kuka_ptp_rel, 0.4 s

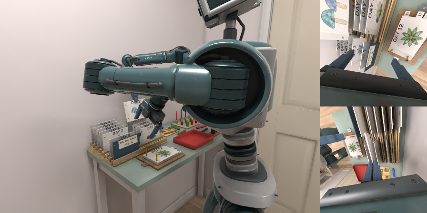R joints 114 50 -117 85 -63 92 -34, 471 -301 257, -21 9 -97, 88 -42 -23, 2. L joints 92 -6 -104 108 53 -77 5, 365 -148 168, 51 -25 -82, -74 37 -57, 110. Torso joints 479. Base. Camera 62 627 452, 27 -93 -23, -96 -28 -1

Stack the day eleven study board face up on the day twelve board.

R: PTP_REL {A1 -6.26, A2 -5.05, A3 0.71, A4 -2.20, A5 13.73, A6 3.86, A7 2.15}
R: GRIP(0.0)
L: PTP_REL {A1 2.21, A2 0.14, A3 -2.98, A4 3.84, A5 -16.97, A6 -3.65, A7 9.50}
